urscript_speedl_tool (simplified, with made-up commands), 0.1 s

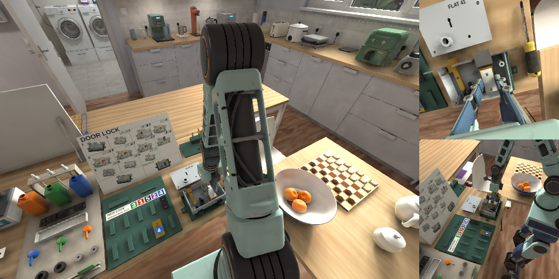R 5 705 406, 0 100 -1, 87 0 48, 34. Base. Camera 771, 0 69 73, 100 0 0

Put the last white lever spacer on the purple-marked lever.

speedl(in_tool([0.000, 0.000, -0.055, 0.00, 0.00, 0.00]), a=5)
rq_move(192)
set_base([0.000, 0.000, 0.00])
